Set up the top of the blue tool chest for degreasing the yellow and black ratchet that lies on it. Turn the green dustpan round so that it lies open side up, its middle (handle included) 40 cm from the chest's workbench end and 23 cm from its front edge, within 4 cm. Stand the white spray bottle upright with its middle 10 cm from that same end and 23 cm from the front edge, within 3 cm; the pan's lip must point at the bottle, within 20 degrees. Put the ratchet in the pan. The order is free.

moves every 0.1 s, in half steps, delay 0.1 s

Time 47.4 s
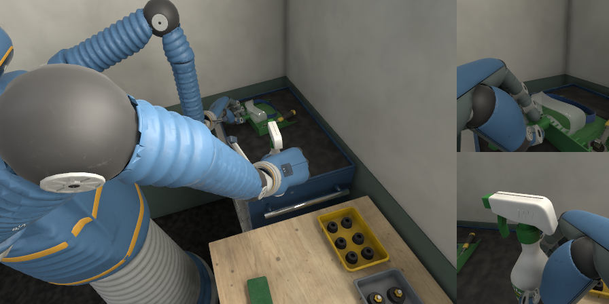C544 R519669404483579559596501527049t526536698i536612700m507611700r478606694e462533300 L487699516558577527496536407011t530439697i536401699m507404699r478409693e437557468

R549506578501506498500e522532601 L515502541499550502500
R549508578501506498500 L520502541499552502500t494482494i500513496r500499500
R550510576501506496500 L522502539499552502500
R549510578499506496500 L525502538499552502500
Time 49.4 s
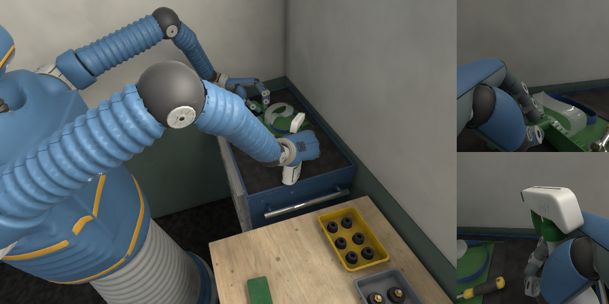C544 R537689442487578561598500521000t529567692i536588696m507595697r478602693e467554342 L512699532543577453410536475011t529440697i537402699m507403699r478409693e427574507

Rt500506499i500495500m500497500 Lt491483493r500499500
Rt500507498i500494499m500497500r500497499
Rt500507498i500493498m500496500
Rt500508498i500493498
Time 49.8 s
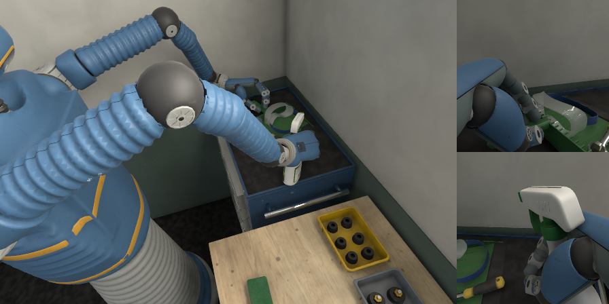C544 R538689442487578561598499521000t529568693i536588697m508592697r478602694e467554342 L512699532544577453410536475011t528440697i537402699m507403699r478409693e427574507

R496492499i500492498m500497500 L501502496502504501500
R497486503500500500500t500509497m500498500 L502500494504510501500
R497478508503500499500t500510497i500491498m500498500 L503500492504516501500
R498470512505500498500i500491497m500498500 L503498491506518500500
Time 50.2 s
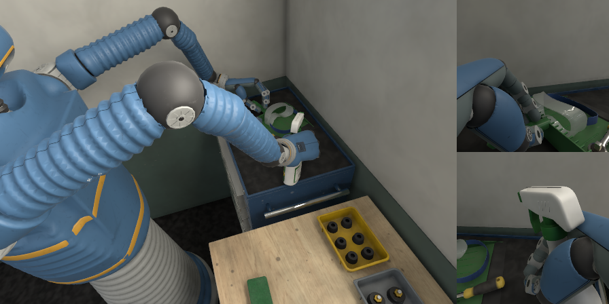C544 R537689442487578561598499521000t528568693i537587698m508588697r478602693e467554342 L512699532543577453410536476011t528440697i537402699m507403699r478408693e427574507

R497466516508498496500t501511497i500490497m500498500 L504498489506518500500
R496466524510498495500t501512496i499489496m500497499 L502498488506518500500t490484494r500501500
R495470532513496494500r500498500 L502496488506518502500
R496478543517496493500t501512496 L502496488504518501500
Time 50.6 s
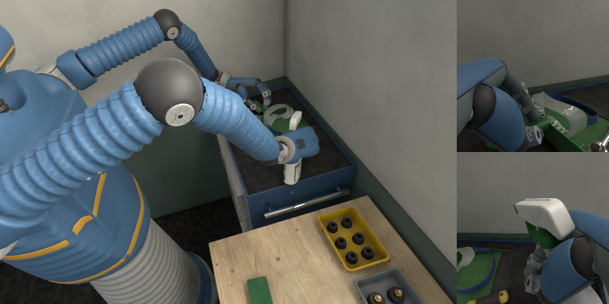C544 R538685445489576564598497521000t528569694i537587698m508586697r478600693e467553342 L513698531539578451408536484011t527440697i537402699m507403699r478408693e427576507

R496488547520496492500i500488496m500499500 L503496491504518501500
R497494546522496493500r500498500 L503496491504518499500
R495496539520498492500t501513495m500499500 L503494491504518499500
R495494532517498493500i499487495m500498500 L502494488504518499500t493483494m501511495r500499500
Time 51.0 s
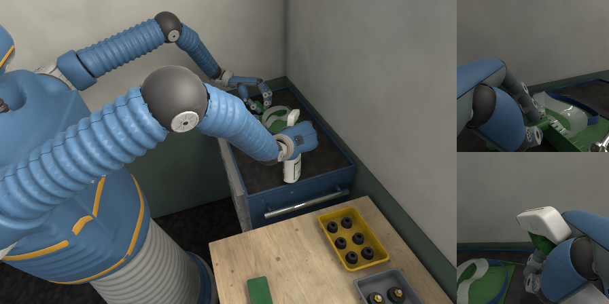C544 R538682454490569572597490523000t528569694i537587699m508584696r478598693e469559342 L513698530534579449407536494012t526440697i537403699m507402699r478409693e427579507

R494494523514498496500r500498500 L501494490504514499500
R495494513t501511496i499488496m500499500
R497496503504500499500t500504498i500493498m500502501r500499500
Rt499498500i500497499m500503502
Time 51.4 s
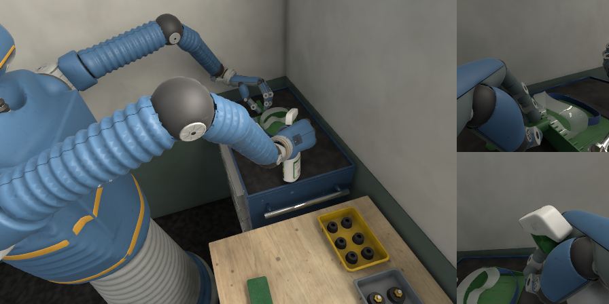C544 R537681458491564576596486523000t528569694i537587699m508583696r478596693e470562342 L513698529530580448406535500012t525441697i537403699m507402699r478408693e428580507

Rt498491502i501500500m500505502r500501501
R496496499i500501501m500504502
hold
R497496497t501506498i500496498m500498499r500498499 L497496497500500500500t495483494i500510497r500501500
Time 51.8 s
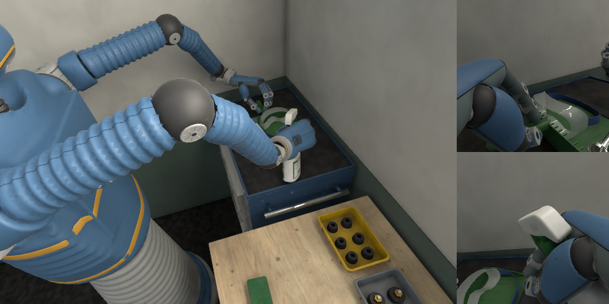C544 R537681458491564576596486523001t526561696i537587700m508588699r478597694e470562342 L513698529530580448406535500012t525441697i537403699m507402699r478408693e428580507

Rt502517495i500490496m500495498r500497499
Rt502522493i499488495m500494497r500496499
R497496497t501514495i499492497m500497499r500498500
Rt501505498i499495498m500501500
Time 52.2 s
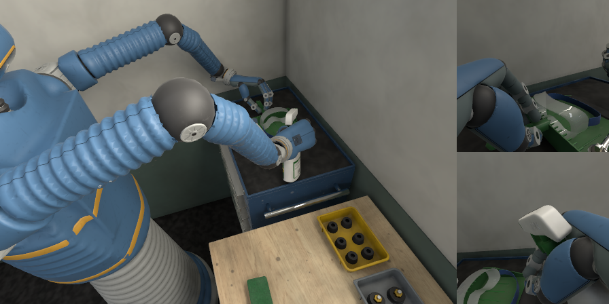C544 R537681458491564576596486523000t526568695i537585698m507583697r478594693e470562342 L513698529530579447406535499012t525441697i537404699m507402699r478409693e428580507

Rt500498501i500499500m500503502 Lt496483494r500499500
R496498494t500495501i501501501m500504502r500501500 Lt498489496i500506498m500507497
R494500487t500489502i501509502m500510502r500506501 L497498497t500498500i500501500m500501500r500499500
R489504477t500480502i500513502m500515501r500511501 L497500497t500501500i500499500m500499500
R486506468t500478502i500520501m500514500r500513500 L499502497t500503500i500497500m500498500r500498500
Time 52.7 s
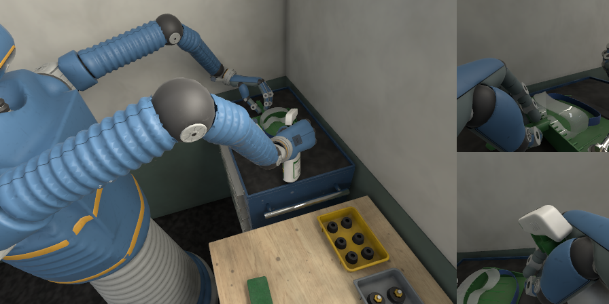C544 R537682457491564576596486523005t526560696i538590700m507591699r478597694e470562342 L513698529530579447406535500013t525441697i537403699m507401700r478408693e428580507

R483508462t500482501i500516500m500513500r500509500 L499502496t499504500i500496500m500497500r500496500
R484510461t500489500i500510499 L499502496t499510500i500493500m500494500r500491500
R484510461t500495500 Lt500518501i500484501m500486500r500488500
R483510462 Lt501519501i500481501m500486500r500487501
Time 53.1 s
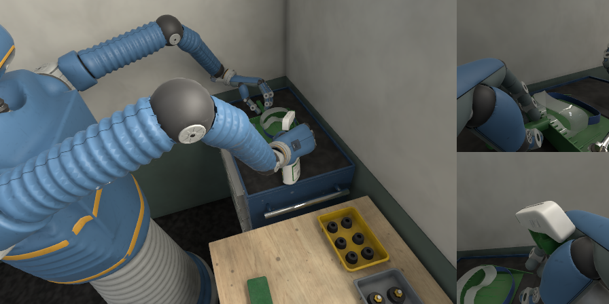C544 R535683451492564576596486522042t526539697i538608700m507606699r478608694e471561339 L513699529530580447406535500025t525448697i537398699m507396700r478402693e428581507

R485508465t501501501i500499500 Li500480500m500491500r500485501
R485506469t501503501 Li500495500r500489501
R488504475t501504501 Lt501502500i500503500
R490502480t500504500e508516482 Lt501501500i500507500
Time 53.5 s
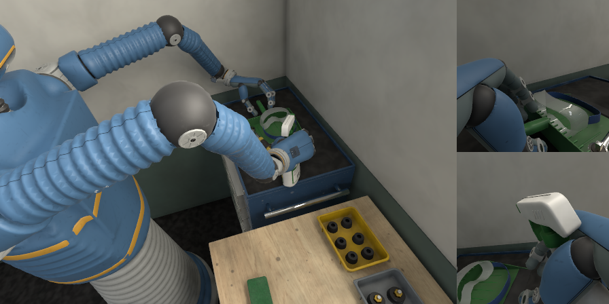C544 R534685446492564576596486522042t526539698i537607700m507606699r478608694e471561337 L513699529530580447406535500056t526464698i537379700m507385700r478386694e428581507

R491502482
hold
hold
hold
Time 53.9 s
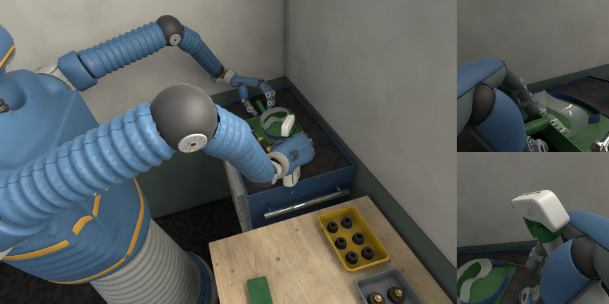C544 R533686444491564576596486523039t527542698i537607700m507607699r478608694e472561335 L513699529530580448406535500054t526465698i537385699m507385700r478385694e428581507

hold
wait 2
R498496495 L498494495
R499496491 L498494493
R499496489
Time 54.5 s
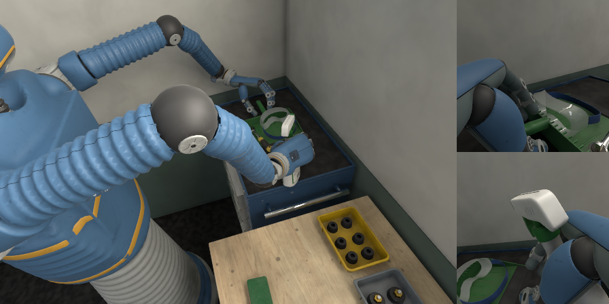C544 R533686443491564576596486523039t527542698i537607700m507607699r478608694e472561334 L513699529530580448406535500054t526465698i537385699m507385700r478385694e428581507

hold
L498494495
hold
hold
hold
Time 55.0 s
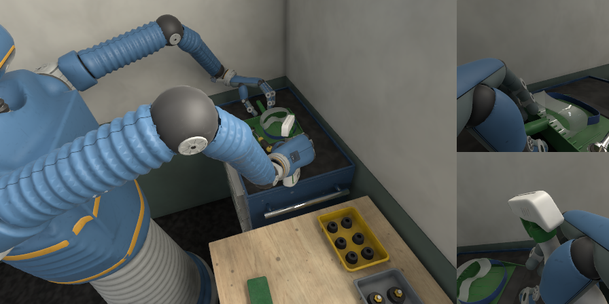C544 R533686443491564576596486523039t527542698i537607700m507607699r478608694e472561334 L513699528530580448406535500054t526465698i537385699m507385700r478385694e428580507

Rt500495500i499505500m500506501r500506500
Rt500486500i499514500m500515501r500514500
Rt500479500i500522500m500517500r500520500
Rt500477500i500523500m500518500r500522500
Rm500517500r500516500
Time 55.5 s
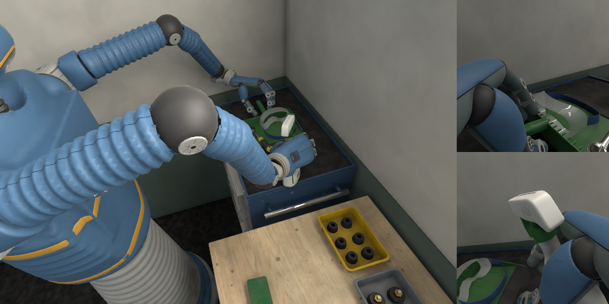C544 R533686443491564576596486523071t526526698i537624700m507622700r478624694e472561334 L513699528530580448406535500054t526465698i537385699m507385700r478385694e428580507

Rm500512500
hold
Ri500501500
hold
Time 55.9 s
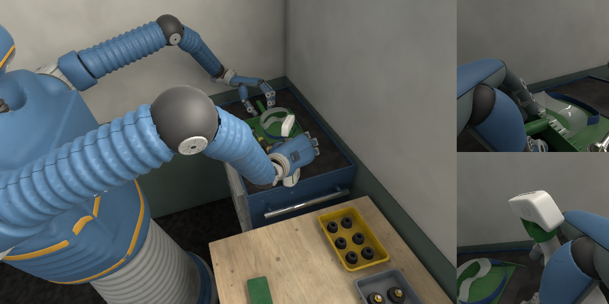C544 R533686443491564576596486523096t526514698i537635700m507636700r478637694e472561334 L513699528530580448406535500054t526465698i537385699m507385700r478385694e428580507

hold
R498498495503504499500 L497488497
R495500483508512501500 L497468497
R493504472515522501500 L497440497
R490506461521530501500 L491410495
R490508456523534502500 L481392487
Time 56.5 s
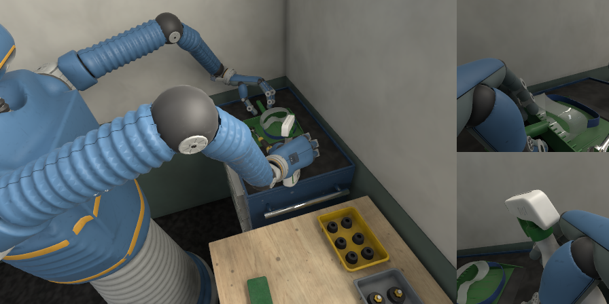C544 R533686441497561579598485515096t526514698i537635700m507636700r478637694e472562334 L513694528531579448407536500054t526465698i537385699m507385700r478385694e428574506

R490510454525536502500 L463384479
R491510452525536502500e517560487 L443388470
R492510451525536502500e520566473 L425396459
R491512446525534502500e527586440 L413404453
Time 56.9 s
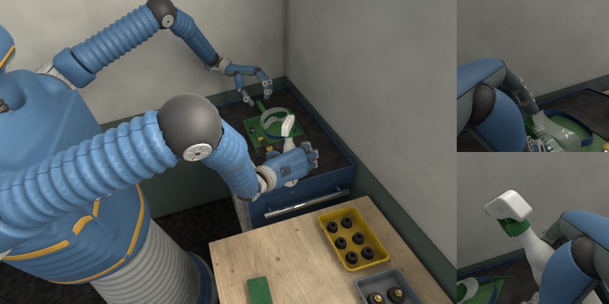C544 R533687435511552585599485497096t526514698i537636700m507636700r478637694e473566333 L509679526531580449407536499054t526465698i537385699m507385700r478385694e426561502

R492512444523532502500e532606397 L406410448
R494512443523530502500e529618373 L406412446
R497508446521526501500e520612386 L411418450
R499504453517520500500e510594415 L424430457
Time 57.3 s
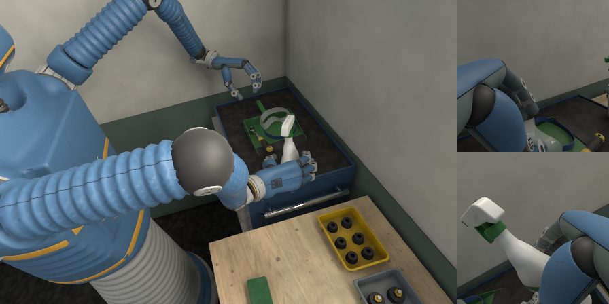C544 R533689427527542587596487476096t526514698i537636700m507636700r478637694e478578321 L496665519532580450407537498054t526465698i537385699m507385700r478385694e421543496

R498502470e504564444 L448452472
Re502538475
hold
hold
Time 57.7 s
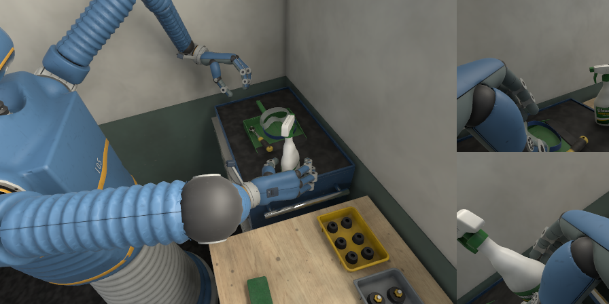C544 R533689421535536586594489467096t526514698i537636700m507636700r478637694e479589310 L486656514531580449407536499054t526465698i537385699m507385700r478385694e418533492

R499500497502500501500
hold
hold
hold
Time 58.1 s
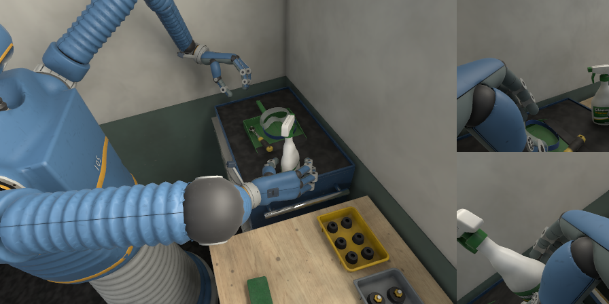C544 R534690421535536587594490467096t526514698i537636700m507636700r478637694e479589309 L486656514530580447406535500054t526465698i537385699m507385700r478385694e418533493

Rt500504500i500496500m500495500r500495500 L497496497
hold
Ri500496500m500495500r500495500
R499496497t500503500i500495500m500495500r500495500
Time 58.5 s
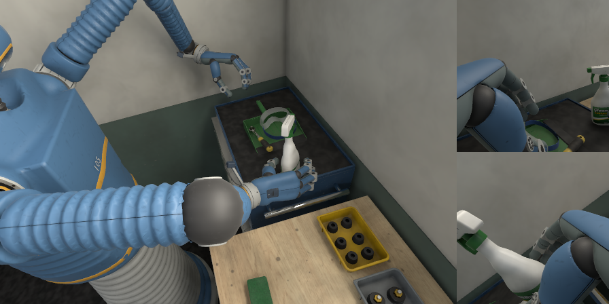C544 R533689421535535587594490467089t526517698i537632700m507632700r478632694e479589309 L486656514530580448406535500054t526465698i537385699m507385700r478385694e418533493

Rt500503500i500495500m500495500r500495500
Rt500503500i500495500m500495500r500495500
Rt500503500i500495500m500495500r500495500
Rt500504500i500495500m500494500r500495500
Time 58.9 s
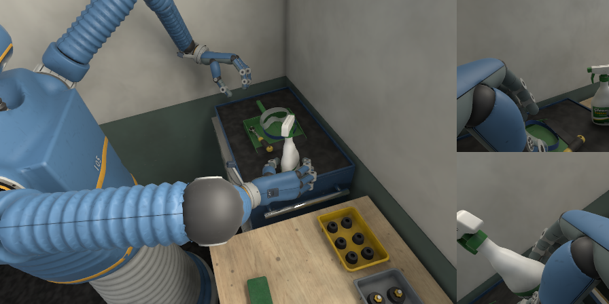C544 R533689421535535587594490467080t527520698i537627700m507626700r478627694e479589309 L486656514530580447406535500054t526465698i537385699m507385700r478385694e418533493

Rt500504500i500495500m500494500r500495500
Rt500504500i500494500m500494500r500495500
Rt500504500i500494500m500494500r500494500
Rt500505500i500494500m500494500r500494500
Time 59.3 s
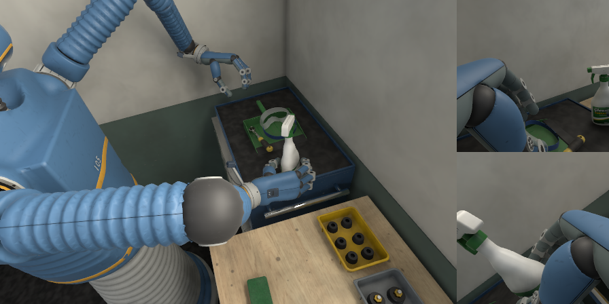C544 R533689421535535587594490467069t527525698i537620700m507619700r478621694e479589309 L486656514530580447406535500054t526465698i537385699m507385700r478385694e418533493

Rt500505500i500494500m500494500r500494500
Rt500505500i500494500m500494500r500494500
Rt500505500i500494500m500494500r500494500
Rt500506500i500494500m500494500r500494500
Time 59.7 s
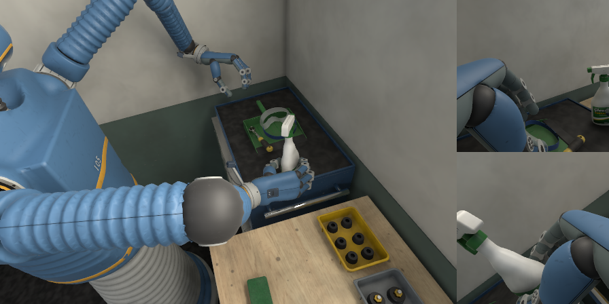C544 R533689421535535587594490467056t527530698i537612700m508611700r478613694e479589309 L486656514530580447406535500054t526465698i537385699m507385700r478385694e418533493

Rt500501500i500494500m500499500r500494500
Rt500508499i500496499m500498499r500495500
Rt501518497i500492498m500495498
Rt502529494i500488496m500493497r500496499
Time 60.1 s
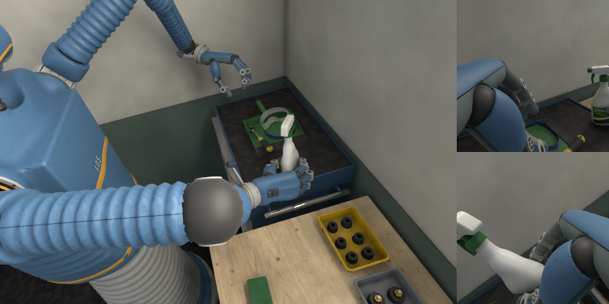C544 R534689421535535587594490467053t527531699i537609700m508610700r478607694e479589309 L486656514530580447406535500054t526465698i537385699m507385700r478385694e418533493

Ri500487496m500492497r500495498
Rt502529494i500484496m500490497
hold
Rr501496499
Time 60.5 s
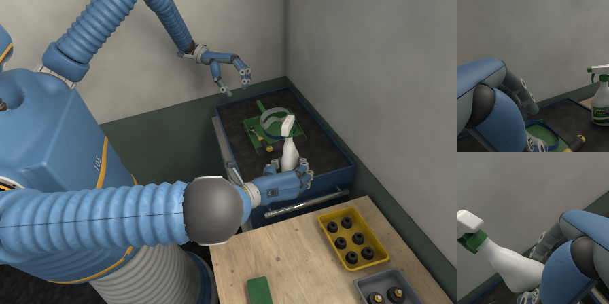C544 R534689421535535587594489467050t527533698i537609700m507609700r478607694e479589309 L486656514530580448406535500054t526465698i537385699m507385700r478385694e418533493

Rm500491498
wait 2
R500488500504498501500
R502478505506496502500
R509476518511490504500
R515476535518486504500
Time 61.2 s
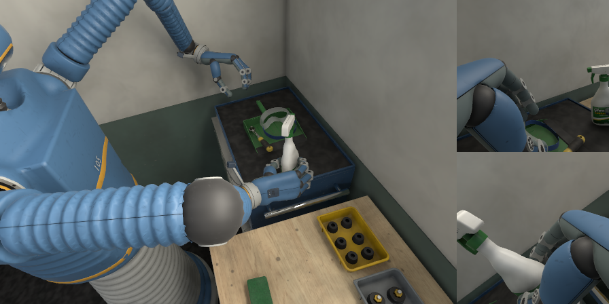C544 R534688422533534588594491468050t527533698i537609700m507609700r478607694e479589309 L486656514530580447406535500054t526465698i537385699m507385700r478385694e418533493

R522486546521484505500
R524498553523484506500
R523510550520486505500
R519518543516490503500
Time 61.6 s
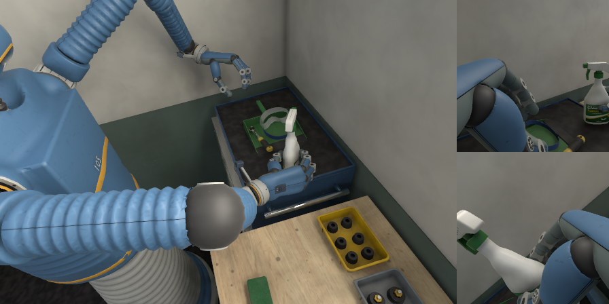C544 R537688431523524594597497477050t527533698i537609700m507609700r478607694e479594309 L486656514530580448406535500054t526465698i537385699m507385700r478385694e418533493

R513520530
R506520519
R501512511
R499504504
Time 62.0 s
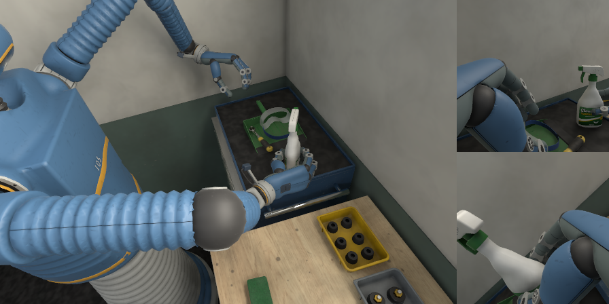C544 R539691436520520596598499479050t527533698i537609700m507609700r478607694e479600313 L486656514530580448406535500054t526465698i537385699m507385700r478385694e418533493

L497496497
hold
hold
R499504497t500519497i500490498m500494498r500498500
Rt500504500i500498500m500499500r500499500
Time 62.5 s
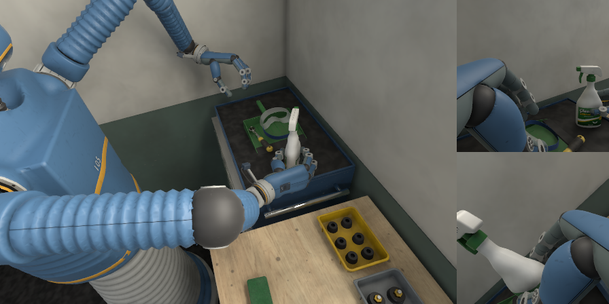C544 R539691436521521596598498479050t527532698i537609700m507609700r478607694e479600313 L486656514530580447406535500054t526465698i537385699m507385700r478385694e418533493

R497504497t500499500i500501500m500501500r500501500
Rt500498500i500503500m500503500r500503500
Rt499497500i500504500m500504500r500504500
Rt499496500i500507500m500507500r500507500
